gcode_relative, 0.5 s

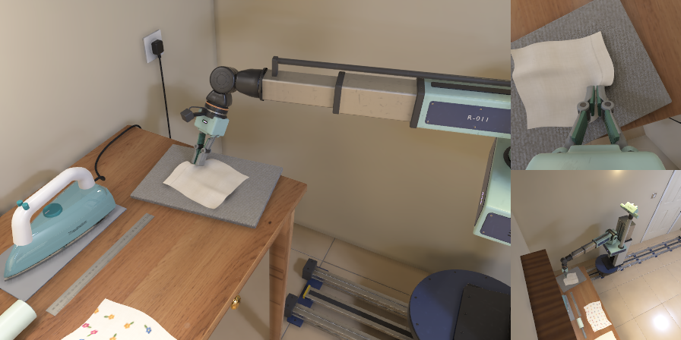R 846 286 36, 13 48 -87, 96 -27 0, 3. Base. Camera 257 1066 778, 37 -69 -63, -88 -47 0

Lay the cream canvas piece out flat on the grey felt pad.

G91 G1 X1.6 Y-4.0 Z-3.5 A0.2 B0.0 C0.1 S41.0
